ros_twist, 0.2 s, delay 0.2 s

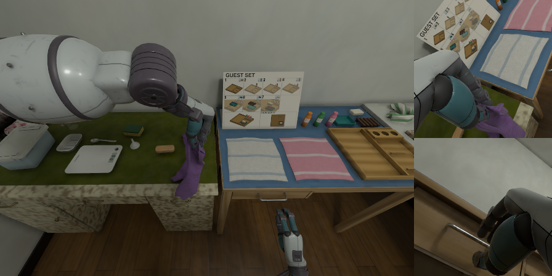R 465 -312 657, 97 1 -24, 24 0 97, 26, tips 21 35 153, 30 81 154, 5 81 154. L 560 28 1025, -9 9 -99, -80 59 13, 0, tips 19 -47 153, 30 -62 155, 5 -63 155. Base. Head 0 46. Camera 216 0 1395, 70 0 -72, 0 -100 0

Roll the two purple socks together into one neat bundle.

right_twist: {linear: {x: 0.000, y: 0.000, z: 0.000}, angular: {x: 0.00, y: 0.00, z: 0.00}}
right_gripper: {position: 0.026}
right_thumb: {thumb_x: 0.000, thumb_y: 0.000, thumb_z: 0.000}
right_index: {index_x: 0.000, index_y: 0.000, index_z: 0.000}
right_middle: {middle_x: 0.000, middle_y: 0.000, middle_z: 0.000}
left_twist: {linear: {x: 0.000, y: 0.000, z: 0.000}, angular: {x: 0.00, y: 0.00, z: 0.00}}
left_gripper: {position: 0.000}
left_thumb: {thumb_x: 0.000, thumb_y: 0.000, thumb_z: 0.000}
left_index: {index_x: 0.000, index_y: 0.000, index_z: 0.000}
left_middle: {middle_x: 0.000, middle_y: 0.000, middle_z: 0.000}
cmd_vel: {linear: {x: 0.000, y: 0.000}, angular: {z: 0.00}}
head: {pan: 0.00, tilt: 0.00}
